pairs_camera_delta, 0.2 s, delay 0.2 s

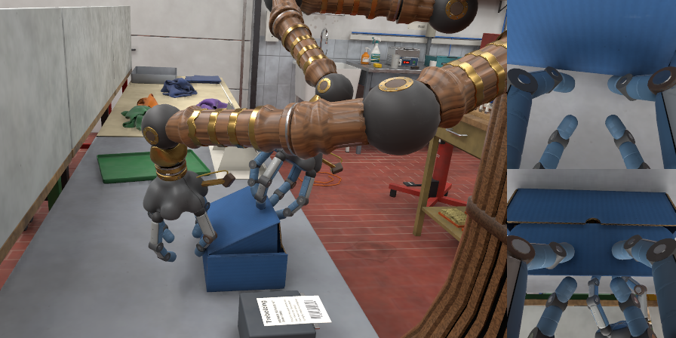R 27 70 1056, -52 83 19, -45 -8 -89, 59, tips 0 -43 179, 46 2 181, 13 36 177, -30 -10 174. L -150 158 1002, 5 84 55, 83 27 -48, 63, tips 0 41 178, 41 0 179, 0 -41 179, -41 0 179. Base. Camera 558, 6 -94 -33

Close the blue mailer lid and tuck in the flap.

R: position x=-6 y=+3 z=+1 rotation rx=+0.0 ry=+0.4 rz=+0.5 grip=+4 thumb thumb_x=+0 thumb_y=+1 thumb_z=-1 index index_x=-10 index_y=+4 index_z=-4 middle middle_x=-12 middle_y=+5 middle_z=+2 ring ring_x=-4 ring_y=+1 ring_z=+2 | L: position x=+1 y=+0 z=+0 rotation rx=+0.0 ry=-0.1 rz=+0.1 grip=+1 thumb thumb_x=+0 thumb_y=+1 thumb_z=+0 index index_x=+0 index_y=+0 index_z=+0 middle middle_x=+0 middle_y=+1 middle_z=+0 ring ring_x=-1 ring_y=+0 ring_z=+0 | base forward=+0 left=+0 turn_left=+0.0
